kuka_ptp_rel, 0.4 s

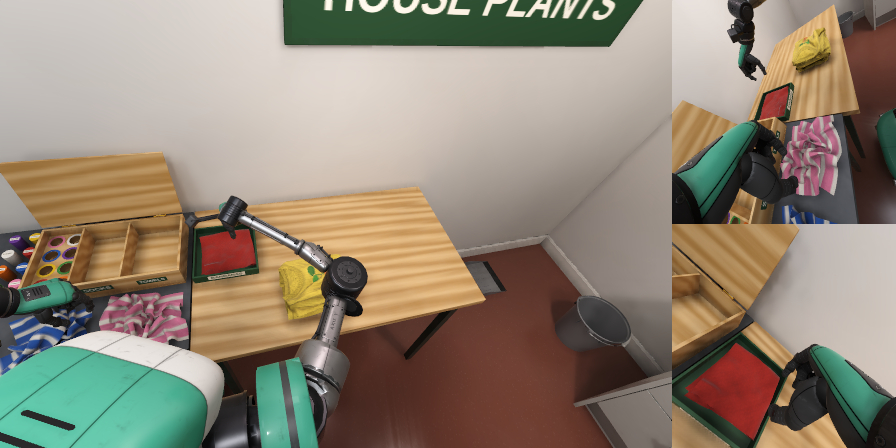R joints 91 38 -78 89 57 -71 47, 633 -118 180, 3 0 -100, 99 11 3, 28, tips 15 17 124, 15 77 126, 6 43 74, -10 40 66, -22 39 60. L joints 78 88 -61 124 109 -63 -26, 409 248 204, 1 0 -100, -51 86 0, 20, tips 15 -22 124, 15 -72 126, 6 -43 74, -10 -40 66, -22 -39 59. Torso joints 234. Base. Camera -29 -203 971, 60 -24 -76, -26 -96 10

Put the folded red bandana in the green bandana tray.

R: PTP_REL {A1 2.14, A2 7.37, A3 1.19, A4 10.02, A5 4.72, A6 -2.99, A7 -1.12}
R: GRIP(31.4)
R: SET_thumb({thumb_x -0.1, thumb_y -1.1, thumb_z 0.0})
R: SET_index({index_x 0.0, index_y 1.4, index_z 0.0})
L: PTP_REL {A1 -0.18, A2 -0.04, A3 -0.16, A4 -0.04, A5 -0.12, A6 0.18, A7 -0.08}
L: GRIP(20.3)
SET_torso({t1 1.3})
